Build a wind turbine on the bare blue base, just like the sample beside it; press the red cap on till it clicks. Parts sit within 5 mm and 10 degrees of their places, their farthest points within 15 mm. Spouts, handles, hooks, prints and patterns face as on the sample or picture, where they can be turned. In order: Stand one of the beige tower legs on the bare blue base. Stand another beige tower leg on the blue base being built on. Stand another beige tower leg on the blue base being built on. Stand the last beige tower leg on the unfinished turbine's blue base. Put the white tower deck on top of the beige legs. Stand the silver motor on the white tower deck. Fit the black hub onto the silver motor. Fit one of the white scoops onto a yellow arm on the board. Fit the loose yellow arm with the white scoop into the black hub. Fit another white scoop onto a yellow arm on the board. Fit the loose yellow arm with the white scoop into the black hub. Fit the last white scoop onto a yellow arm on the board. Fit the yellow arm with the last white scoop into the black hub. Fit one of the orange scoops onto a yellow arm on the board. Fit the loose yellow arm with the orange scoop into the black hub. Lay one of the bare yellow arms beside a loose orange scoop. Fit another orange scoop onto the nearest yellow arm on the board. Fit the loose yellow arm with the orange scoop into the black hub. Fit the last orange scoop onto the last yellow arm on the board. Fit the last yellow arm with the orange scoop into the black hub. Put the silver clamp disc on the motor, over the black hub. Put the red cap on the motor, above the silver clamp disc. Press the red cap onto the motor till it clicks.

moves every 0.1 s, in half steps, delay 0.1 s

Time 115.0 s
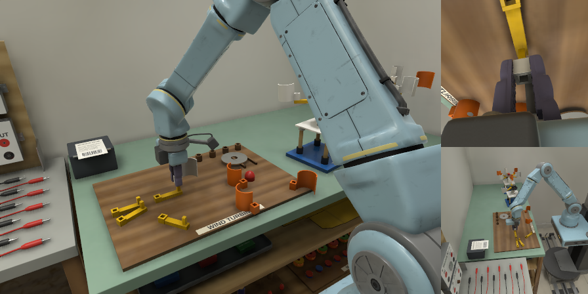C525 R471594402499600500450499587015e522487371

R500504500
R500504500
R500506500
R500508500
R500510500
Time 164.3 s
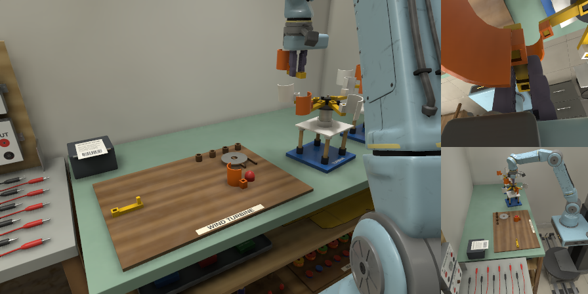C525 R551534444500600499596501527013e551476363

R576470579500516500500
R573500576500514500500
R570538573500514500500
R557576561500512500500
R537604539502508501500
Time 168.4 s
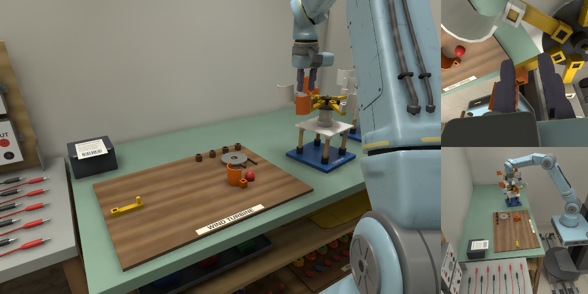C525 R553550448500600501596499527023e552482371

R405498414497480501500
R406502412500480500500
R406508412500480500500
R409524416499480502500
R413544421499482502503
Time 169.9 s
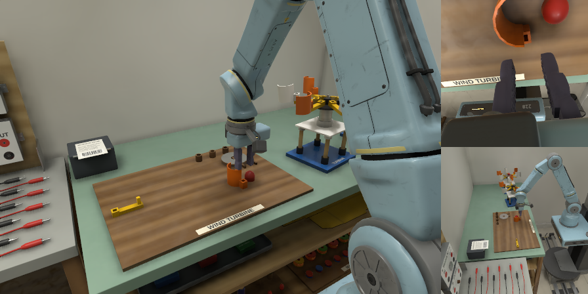C525 R509586408499600500583501556026e535475359

R502510501501500498500
R503520499
R503532499501500498500
R503542502
R502546504
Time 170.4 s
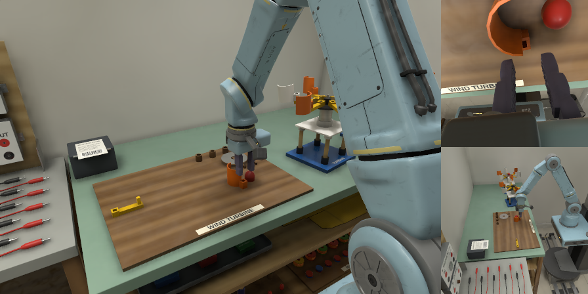C525 R510593408500600501583500556026e533478363

R502544501
R502534501
R502522501
R500512500
R500504500500500500482
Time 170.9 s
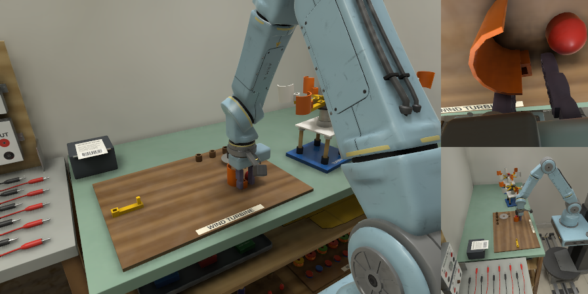C525 R510601408500600501583500556026e531482368

hold
hold
hold
hold
hold
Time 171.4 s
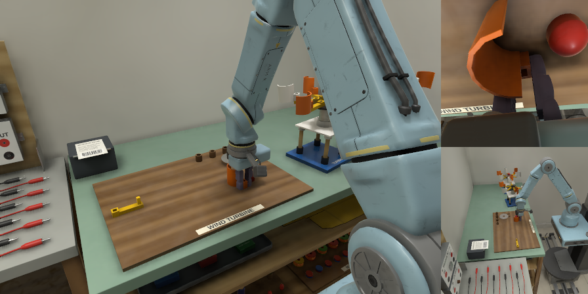C525 R510601408500600501583500556015e531482368

R500496500
R498480499
R494464499500504500500
R475458494500520500500
R452460490500536500500
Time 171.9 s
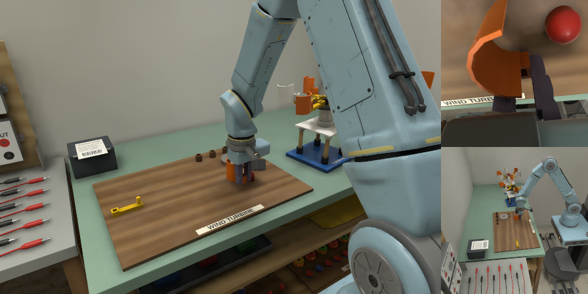C525 R508595408500600501587500550015e531479363

R431470483500550500500
R414480480500562500500
R409486480500566500500
R408486478499568502500
R412484479499566502500
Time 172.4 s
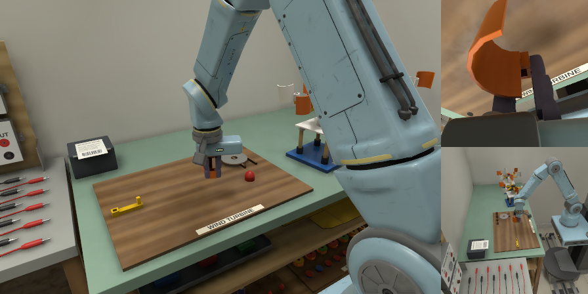C525 R486588402500600501600500495015e516478354

R411484481499566502500
R409484480499568502500e449514476
R409486480499568502500
R411486481500568500500
R412488479500566500500
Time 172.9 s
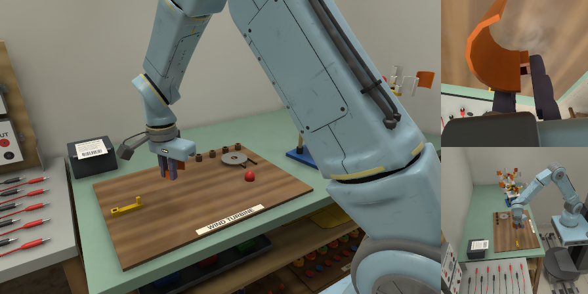C525 R461584396500600500577500436015e501482347

R423506481499556502500
R443528486499544502500
R466540493500526500500
R485540498500512500500
R497524501
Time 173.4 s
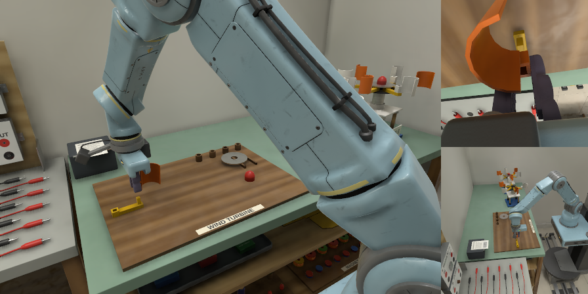C525 R447591393500600500551500414015e489490344

hold
R501500498
hold
hold
R500504500504498493500
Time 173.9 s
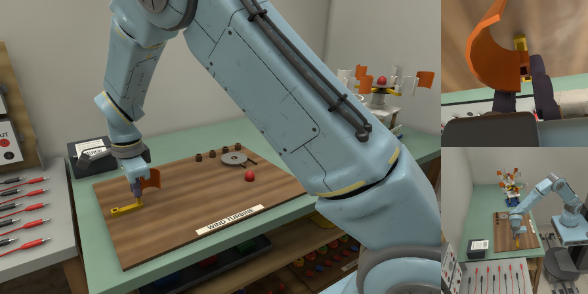C525 R448592393500600500550500414015e489490345

R500508500508498491500
R498508499507500493500
R501508498
R500508500
R500506500
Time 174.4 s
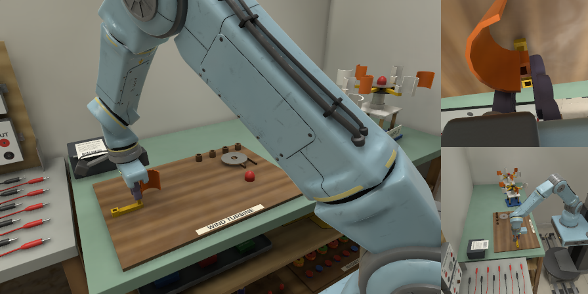C525 R448594393505600504551501414015e486492342

R500504500
R500506500
R500510500
R500512500
R500512500
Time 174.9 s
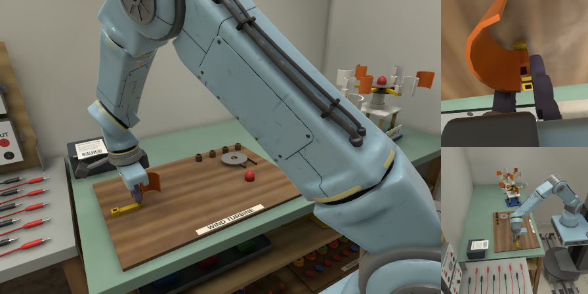C525 R447595393505600504551501414015e485492343

R502514501
R502516501
R500516500
R500516500
R500516500
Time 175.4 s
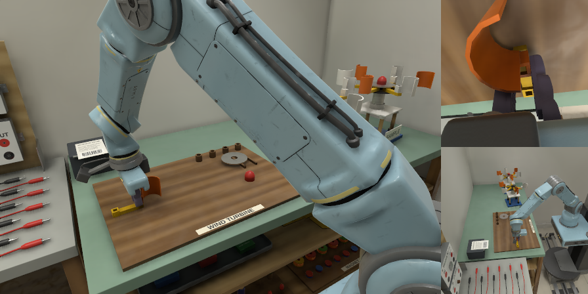C525 R447598393505600504551501414015e484494343

R502516501
R500520500
R500522500
R500500500
hold
R500502500
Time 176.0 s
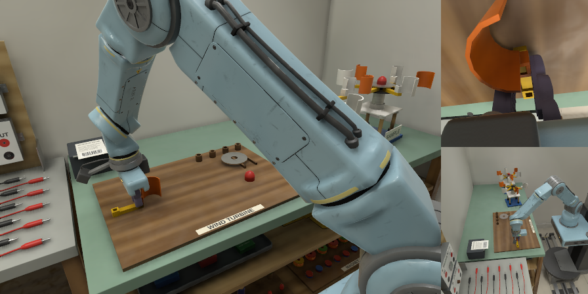C525 R447598393505600504551501414015e484494343

hold
hold
hold
R500502500500500500510
hold
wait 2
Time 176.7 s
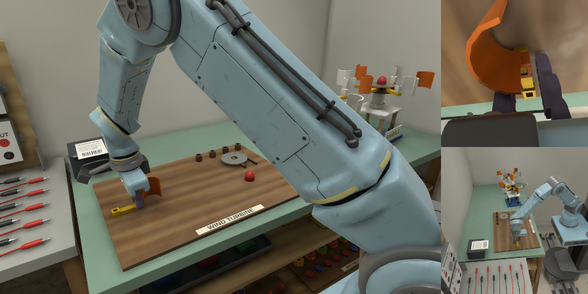C525 R448599393505600504551501414025e484494343

R498500499499500502500
R494500499496500507500
R486504496495500509500
R477510491496500507497
R474514484497500505500
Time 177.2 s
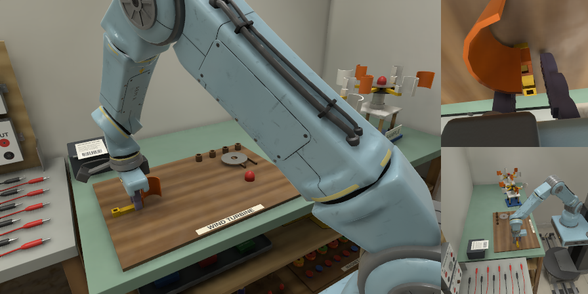C525 R446599393501600502551501414025e485494345

R479510485
R487504490
hold
R500500500500500500485
hold
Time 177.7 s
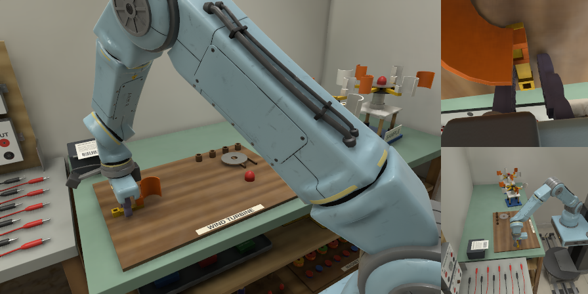C525 R442601389499600500551501414020e483495345

hold
hold
hold
hold
R500490500
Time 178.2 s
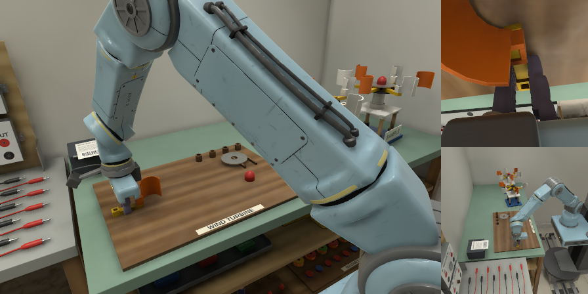C525 R442601389499600500551501414013e483495345

R500474500
R511448505500502500500
R530420512500504500500
R557410521500510500500
R583424532500516500500
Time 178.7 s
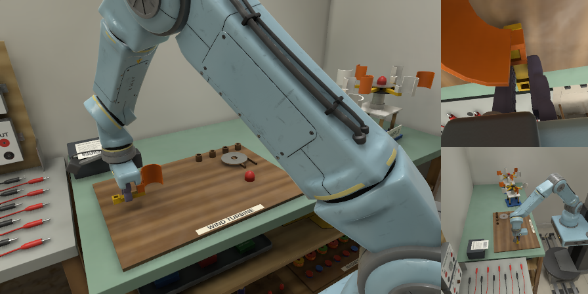C525 R444590391499600500549501413013e488489342

R598442539498518499500
R605448543498518499500
R607448544500518500500
R608448543501520498500
R606450542499520497500
